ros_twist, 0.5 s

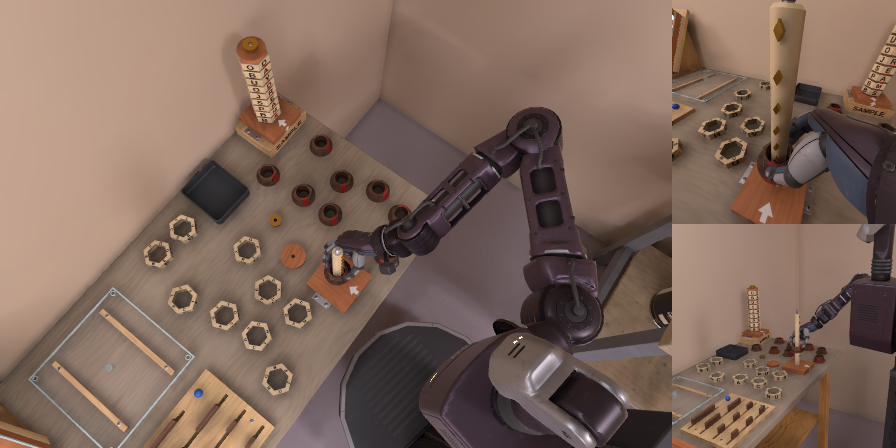R 392 2 107, -12 58 -81, 98 19 -1, 35, tips 13 17 104, 20 64 105, 5 64 105, -9 36 47, -18 36 42. Base. Camera 225 157 1083, 24 -21 -95, -67 -74 0

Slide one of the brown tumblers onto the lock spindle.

twist: {linear: {x: 0.000, y: 0.000, z: -0.102}, angular: {x: 0.00, y: 0.00, z: 0.00}}
gripper: {position: 0.020}
thumb: {thumb_x: 0.000, thumb_y: 0.000, thumb_z: 0.000}
index: {index_x: 0.000, index_y: 0.000, index_z: 0.000}
middle: {middle_x: 0.000, middle_y: 0.000, middle_z: 0.000}
ring: {ring_x: 0.000, ring_y: 0.000, ring_z: 0.000}
little: {little_x: 0.000, little_y: 0.000, little_z: 0.000}
cmd_vel: {linear: {x: 0.000, y: 0.000}, angular: {z: 0.000}}
